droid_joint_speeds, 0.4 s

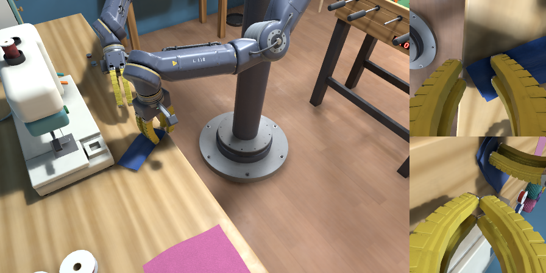R joints 45 23 -59 80 76 -47 82, 705 -7 819, 42 66 -63, 33 53 78, 0. L joints 48 5 -36 57 74 -124 -23, 687 120 770, -6 0 -100, 100 -4 -6, 35. Camera 1055 633 1445, -49 -45 -75, -67 74 0

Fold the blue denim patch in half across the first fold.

[0.02, -0.04, 0.00, -0.07, 0.02, 0.01, -0.05, 1.00, -0.29, 0.25, -0.07, 0.69, -0.09, 0.12, -0.45, 0.69]
